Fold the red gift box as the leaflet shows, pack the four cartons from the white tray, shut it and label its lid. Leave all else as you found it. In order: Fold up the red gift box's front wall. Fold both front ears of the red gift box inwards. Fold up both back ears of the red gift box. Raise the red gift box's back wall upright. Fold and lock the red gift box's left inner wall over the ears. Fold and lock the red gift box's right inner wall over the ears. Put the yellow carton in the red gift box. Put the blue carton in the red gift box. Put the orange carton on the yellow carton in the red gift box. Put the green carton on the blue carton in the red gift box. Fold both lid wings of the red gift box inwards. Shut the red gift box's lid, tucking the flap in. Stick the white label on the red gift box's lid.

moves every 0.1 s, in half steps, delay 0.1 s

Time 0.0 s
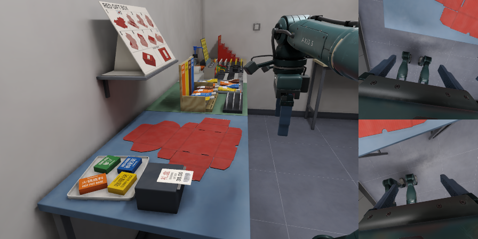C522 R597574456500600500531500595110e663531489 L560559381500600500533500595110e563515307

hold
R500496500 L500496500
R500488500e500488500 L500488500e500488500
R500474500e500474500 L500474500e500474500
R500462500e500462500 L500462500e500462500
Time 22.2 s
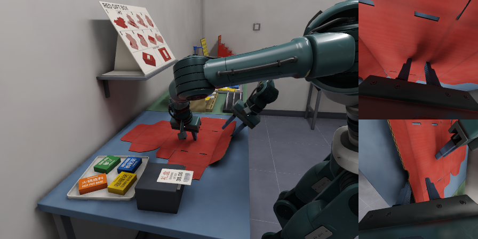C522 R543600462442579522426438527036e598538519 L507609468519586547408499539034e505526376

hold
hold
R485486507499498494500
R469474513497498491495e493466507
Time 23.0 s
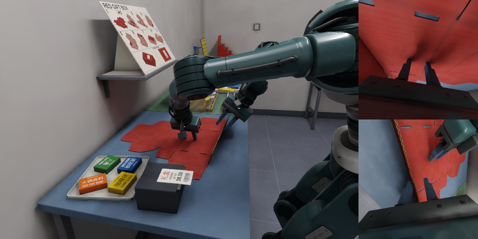C522 R536595464446582519423443527029e596531520 L507609468519586547408499539034e505526376

R444522522
R450532519
R469526513
hold
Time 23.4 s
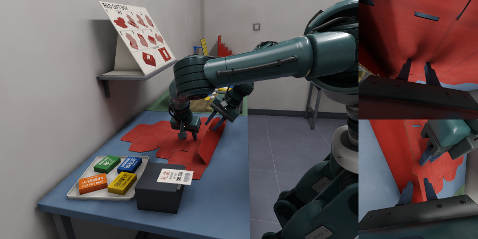C522 R525598468446582519423443527029e595532518 L507609468519586547408499539034e505526376

hold
hold
hold
hold
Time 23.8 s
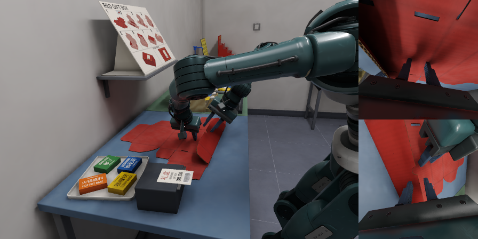C522 R524599469446582519423443527029e594532517 L507609468519586547408499539034e505526376

hold
R496504502499500497500
R507490500494500481500
R522474493487500462500 L505520496
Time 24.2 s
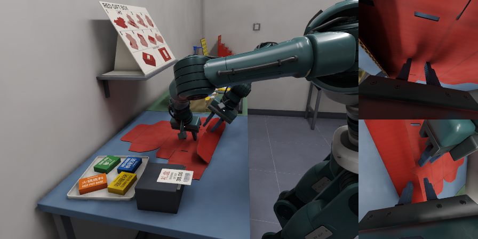C522 R524599469447583519422444528029e594532517 L507609468519586547408499539034e505526376

R534464489483500454503 L494512501498498499500
R540464488482506459523 L484500501497494501518
R538468497480540476500e503482507 L484478484493498507500
R534474506478578493500e513494513 L494456462487506513500
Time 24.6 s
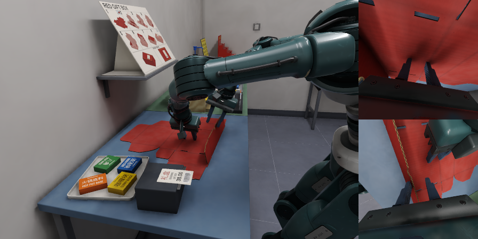C522 R530593467472595510411470534041e593526518 L506609468519586547407500537037e505526377

R533480515479598503500 L504442447484512516500e491426474
R533486520482602505500 L507442444483514518500e496426473
R528492526482602505500 L507446444484514516500e499436470
R525498527481602506500 L512450443483512515500e501444470
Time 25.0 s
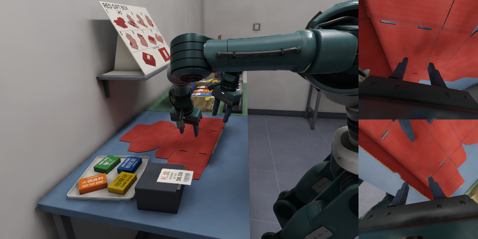C522 R537588469480597511449480584052e596527521 L506599458512592537410494544052e503512372

R526504530481604506500 L521460437483512515500e504446469
R525506531481604506500 L530470435483512515500
R523506533481602506500 L537484436483512515500e504476466
R522508532481602506500 L541494436483514515500e500504464
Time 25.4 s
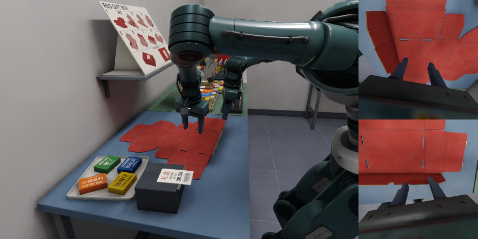C522 R542588475483598511520493598052e603532525 L510590445504597525415490552052e504501365

R522508532482602505500 L546500437484514516500e500512468
R522508532482602505500 L547502438484512516500e501518474
R522508532481600506500 L549506442484512513500e499524480
R520508531481594506500 L548508448484510513500e498534489
